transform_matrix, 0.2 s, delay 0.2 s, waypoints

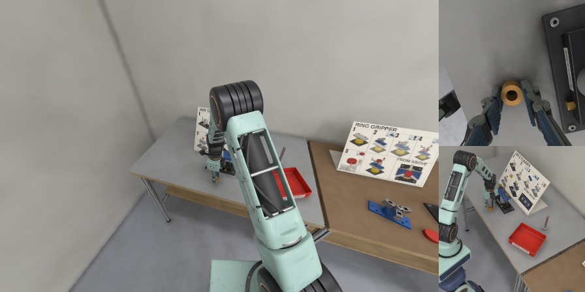R 501 175 26, 0 -1 -100, 97 -25 0, 31. Base. Camera 3 138 717, 75 3 -67, 4 -100 0
matrix: 0.254 0.967 -0.001 0.501 0.967 -0.254 -0.007 0.175 -0.007 0.001 -1.000 0.026; gripper: 0.031
base: 0.000 0.000 0.000

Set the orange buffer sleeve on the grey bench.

matrix: 0.258 0.966 -0.006 0.501 0.966 -0.258 -0.007 0.175 -0.008 -0.004 -1.000 0.026; gripper: 0.043
